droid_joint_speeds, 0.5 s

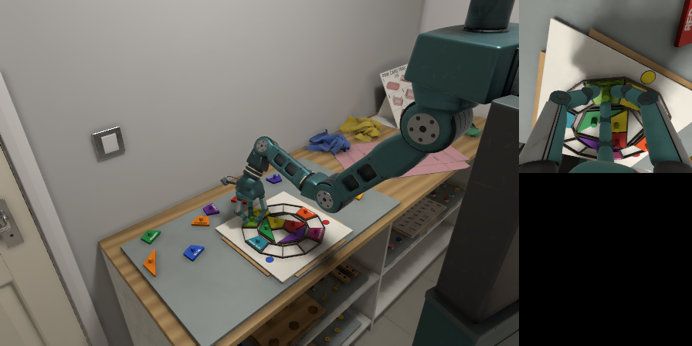R joints -17 33 75 40 -99 107, 524 209 52, 0 0 -100, 17 -99 0, 21, tips 0 -19 153, 16 9 153, -16 9 153. Torso joints 689. Base. Camera -357 595 785, 78 -37 -51, -45 -89 -4

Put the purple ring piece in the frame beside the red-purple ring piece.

[0.01, 0.07, 0.05, 0.03, 0.01, 0.18, 0.85, 0.000, 0.000, 0.000, 0.000, 0.000, 0.000, 0.000, 0.000, 0.000, 0.000, 0.000, 0.000, 0.000]
